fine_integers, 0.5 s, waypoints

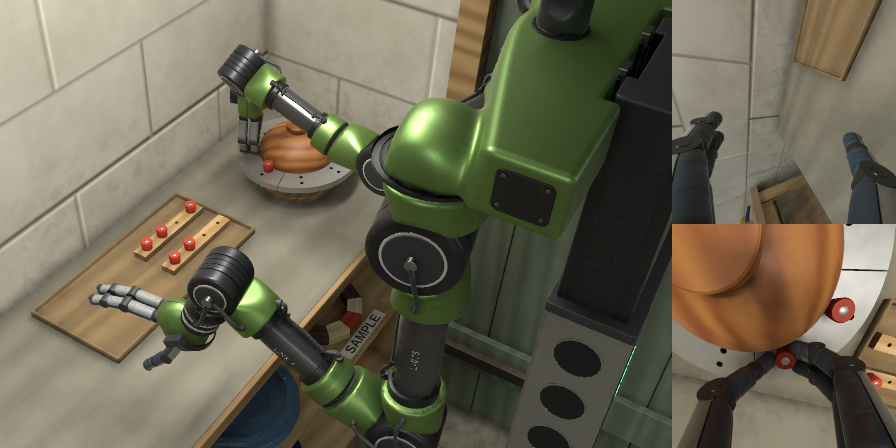R 691 -300 98, 0 0 -100, -35 94 0, 14, tips 0 -17 145, 12 15 147, -12 15 146. L 510 306 180, 87 18 -46, -45 -9 -89, 126, tips 0 75 145, 12 -74 147, -12 -74 147. Base. Camera -177 935 1180, 35 -67 -65, -86 -50 4
69116,-30040,9808,-5632,30892,24,1448,0,-1670,14519,1152,1494,14691,-1151,1481,14636,50989,30614,17961,-16711,13665,-8280,12610,0,7517,14544,1152,-7406,14655,-1151,-7406,14655,0,0,0

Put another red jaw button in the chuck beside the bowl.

69127,-30036,9596,-5631,30886,25,1960,0,-2032,14561,1151,1813,14700,-1152,1771,14640,50989,30608,17964,-16727,13665,-8291,12610,0,7519,14542,1151,-7410,14652,-1151,-7410,14652,4,-1,2
